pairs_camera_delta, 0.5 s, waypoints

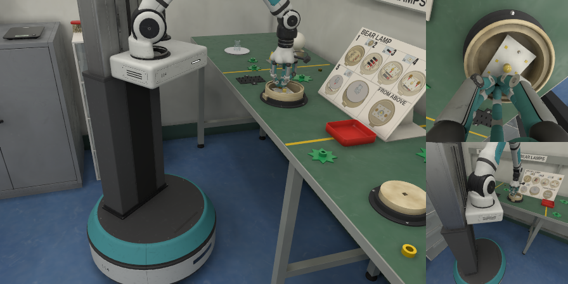R 277 -242 1466, -1 86 51, -100 -5 5, 9, tips 0 -13 147, 12 -4 147, 8 10 147, -7 10 147, -12 -4 147. Base. Camera 1387, 2 -86 -51

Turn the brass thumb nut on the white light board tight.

position x=+0 y=+3 z=+1 rotation rx=-0.9 ry=+46.2 rz=+27.4 grip=-2 thumb thumb_x=+0 thumb_y=+1 thumb_z=+0 index index_x=+0 index_y=+0 index_z=+0 middle middle_x=-1 middle_y=+0 middle_z=+0 ring ring_x=+0 ring_y=+0 ring_z=+0 little little_x=+0 little_y=+0 little_z=+0 | base forward=+0 left=+0 turn_left=+0.0
